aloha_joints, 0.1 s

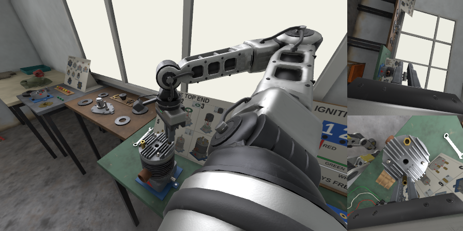R joints 32 110 -32 137 -77 79 -21, 258 -355 216, 0 0 -100, 84 -54 0, 12. L joints 14 46 -2 84 -47 72 9, 480 269 219, 36 -93 0, 0 0 100, 13. Torso joints 485. Base. Head -60 34. Camera 84 -77 526, 41 -72 -57, -87 -50 0
[0.248, 0.800, -0.038, 1.466, -0.828, 1.261, 0.152, 0.11, 0.557, 1.912, -0.551, 2.399, -1.348, 1.381, -0.374, 0.11, 0.485, 0.000, 0.000, 0.000, -1.051, 0.601]

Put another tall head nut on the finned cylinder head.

[0.248, 0.800, -0.038, 1.465, -0.829, 1.261, 0.152, 0.11, 0.523, 1.934, -0.528, 2.400, -1.337, 1.357, 0.100, 0.07, 0.485, 0.000, 0.000, 0.000, -1.049, 0.601]
